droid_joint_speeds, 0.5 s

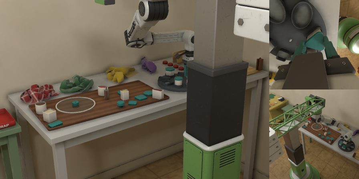R joints 7 57 94 92 -57 -88 -13, 543 -391 78, 0 0 -100, -100 -4 0, 54. Torso joints 577. Base. Camera -1069 922 810, 80 -47 -37, -51 -86 -3

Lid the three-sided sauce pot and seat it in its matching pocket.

[0.00, 0.00, 0.00, 0.00, 0.00, 0.01, 0.00, 0.27, 0.000, 0.000, 0.000, 0.000]
